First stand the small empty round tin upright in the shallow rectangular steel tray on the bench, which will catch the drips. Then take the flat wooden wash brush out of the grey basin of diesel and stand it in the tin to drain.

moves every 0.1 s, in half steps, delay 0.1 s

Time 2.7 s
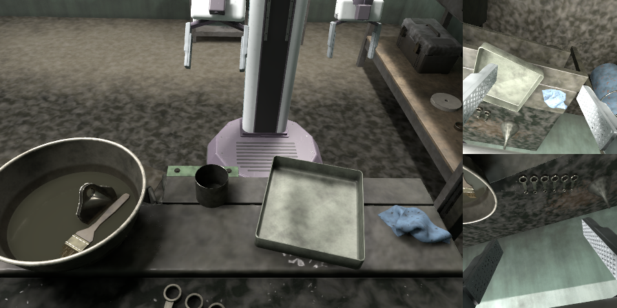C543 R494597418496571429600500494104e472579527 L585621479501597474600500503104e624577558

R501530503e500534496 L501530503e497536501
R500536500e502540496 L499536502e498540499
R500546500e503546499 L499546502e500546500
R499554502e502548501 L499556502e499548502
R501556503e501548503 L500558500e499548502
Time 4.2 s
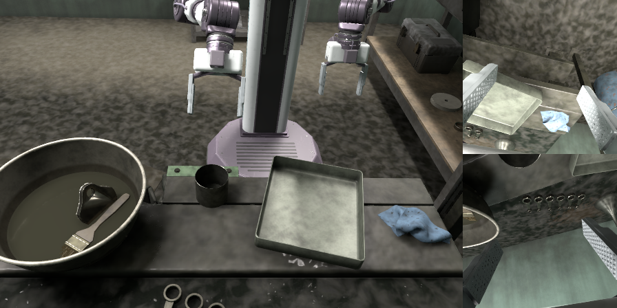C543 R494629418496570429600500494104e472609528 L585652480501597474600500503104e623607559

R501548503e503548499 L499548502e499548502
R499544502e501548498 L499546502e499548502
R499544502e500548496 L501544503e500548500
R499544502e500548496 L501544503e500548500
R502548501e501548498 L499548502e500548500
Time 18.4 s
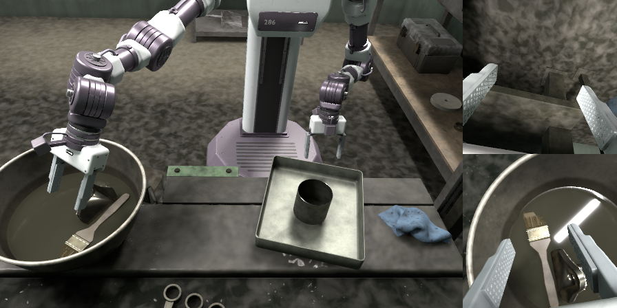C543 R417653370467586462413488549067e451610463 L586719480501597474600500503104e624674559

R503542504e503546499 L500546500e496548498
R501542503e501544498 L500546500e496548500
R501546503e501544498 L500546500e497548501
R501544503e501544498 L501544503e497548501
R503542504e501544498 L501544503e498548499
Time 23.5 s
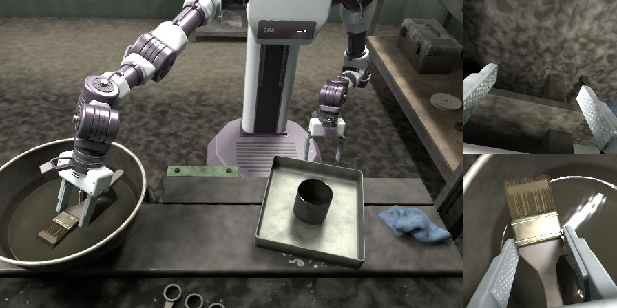C543 R417663368467586462413488548054e452611463 L585717480501597474600500503104e624675558

R503450504e501450498 L502452501e497452501
R503448504e501450498 L502452501e497452501
R501450503e501450498 L502452501e497452501
R503458504e503452499 L500460500e497452501
R503472504e503464499 L500474500e496464503
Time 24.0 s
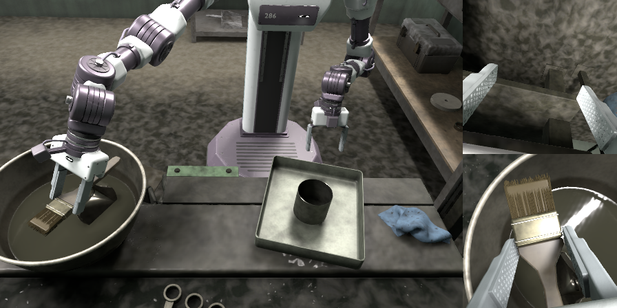C543 R417652368467586462413488548054e452600463 L585706480501597474600500503104e624663558

Le497482501
L501498503
hold
hold
hold
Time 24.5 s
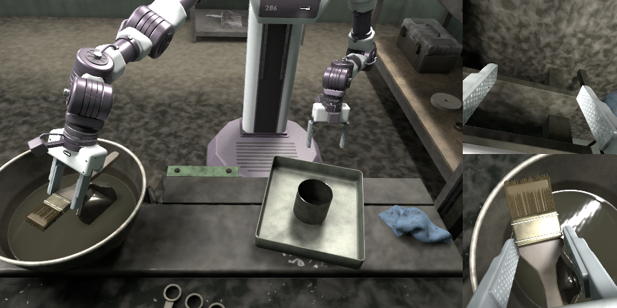C543 R417650368467586462413488548054e452598463 L585704479501597474600500503104e624661558

hold
hold
hold
hold
hold
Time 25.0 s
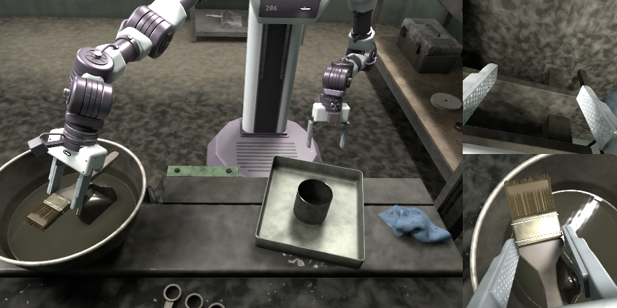C543 R417650368467586462413488548054e452598463 L585704480501597474600500503104e624661558

hold
hold
hold
hold
hold
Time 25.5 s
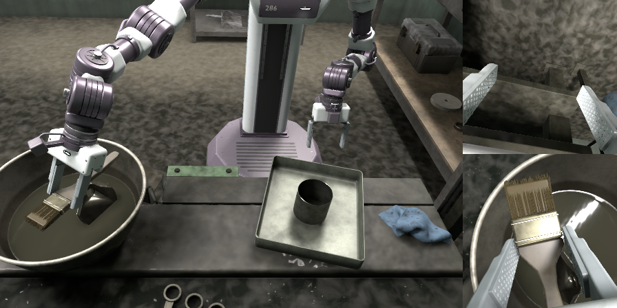C543 R417650368467586462413488548054e452598463 L585704480501597474600500503104e624661558

R536496509494508495500
R570498516490516488500
R602498523486526482500
R610496525486530478500
R613496524485534477500
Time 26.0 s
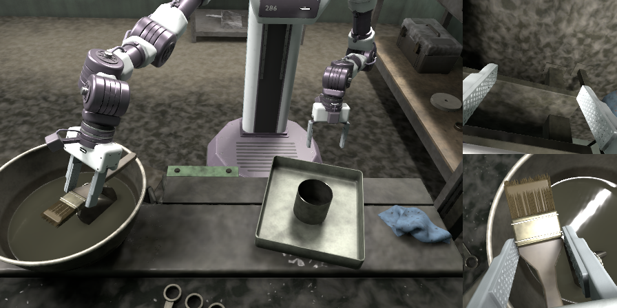C543 R430650371469586460419498559054e456611466 L585704480501597474600500503104e624661558

R609496522485534477500
R606496520485536475500
R601494516485536475500
R598494514487536476500
R592492511486534478500
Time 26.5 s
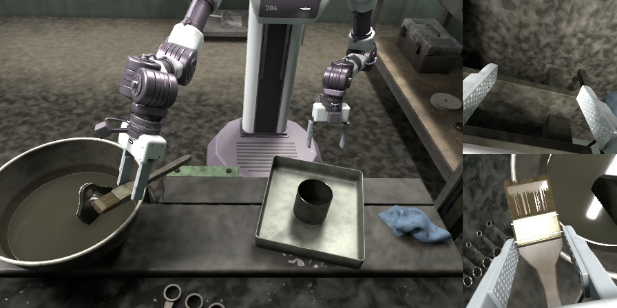C543 R455649375474586457441521578054e470625467 L585704480501597474600500503104e624661558

R589490510486534478500
R586492511486536478500
R584492510487536476500
R582494509487534476500
R581492508487534476500
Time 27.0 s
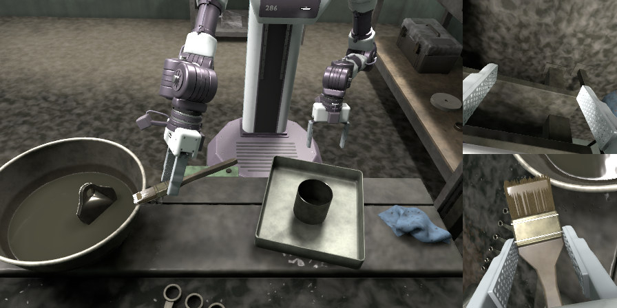C543 R475648377477586455471538588054e481630469 L586704480501597474600500503104e624661558

R578492509487534476500
R577494511488534474500
R575494510488532474500
R574494512488532474500
R574492512486532473500
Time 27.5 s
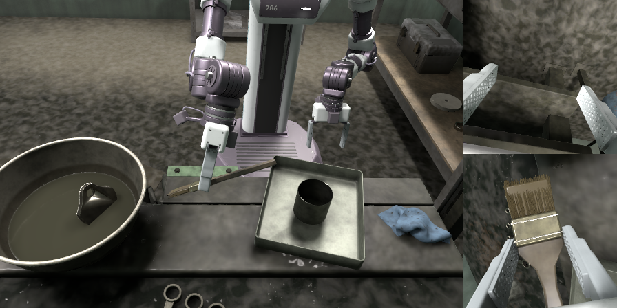C543 R493647379482586452504550587054e488633470 L586704480501597474600500503104e624661558

R575492514487532472500
R573492515488530470500
R573492515490530471500
R574492518491530469500
R575492519491528469500
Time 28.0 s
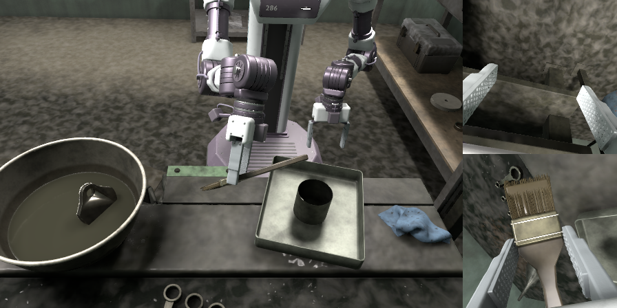C543 R511645382489584447538553576054e495636472 L586704480501597474600500503104e624661558

R576494521490526466500
R574494522492526467500
R575494525492526465500
R576494526494526466500
R575496528495526464500
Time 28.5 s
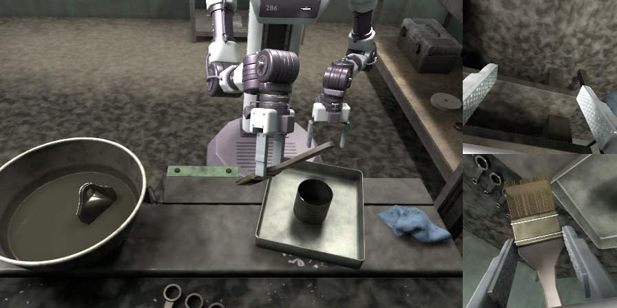C543 R529644387499582443567543561054e501639476 L586704480501597474600500503104e624661558

R577498529497526465500
R577500529498524463500
R579502529498524463500
R580506532500526464500
R578514531500526467500
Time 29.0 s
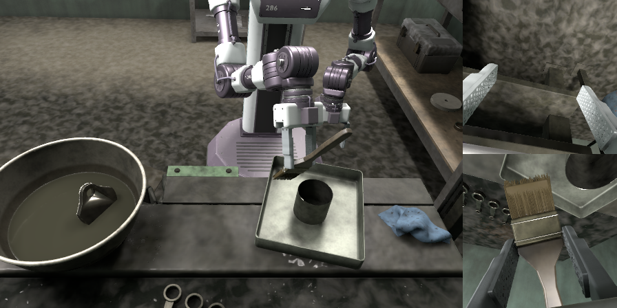C543 R548645393511579440588521543054e507642479 L586704480501597474600500503104e624661558

R575528529500524467500
R551544523501520474500
R529552514501514480500
R508536506
R501518503500502496500
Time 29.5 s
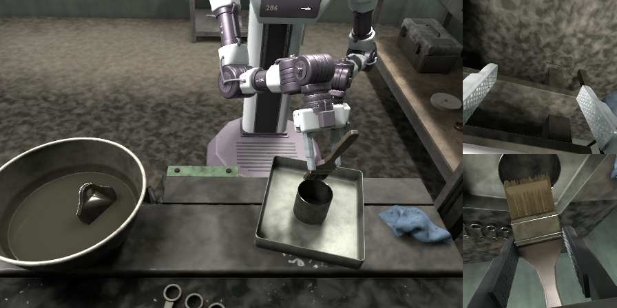C543 R561654398517577439596501528054e509646485 L586704480501597474600500503104e623661558

hold
L499498502
hold
hold
hold
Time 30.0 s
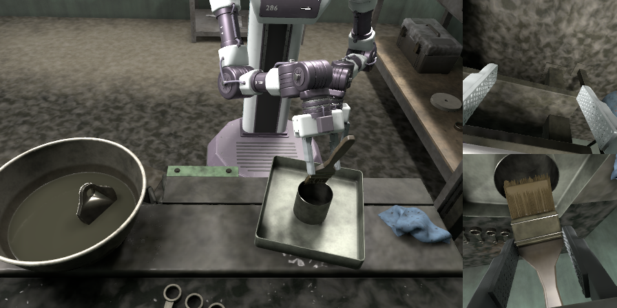C543 R561655398517577438596500527054e509646485 L586704480501597474600500503104e624661558

R495496502
hold
R495498502
hold
hold
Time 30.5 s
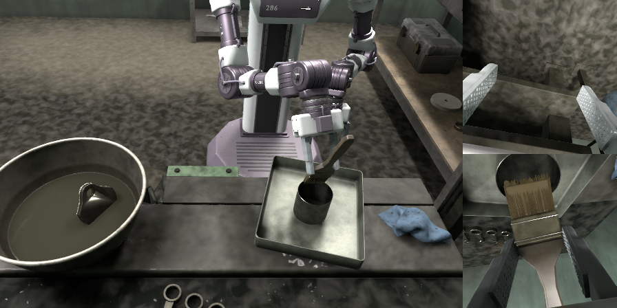C543 R560655398517577438596500527054e508646485 L586704480501597474600500503104e624661558

hold
R497528505
R498558508
R498578508e499526535
R499570506
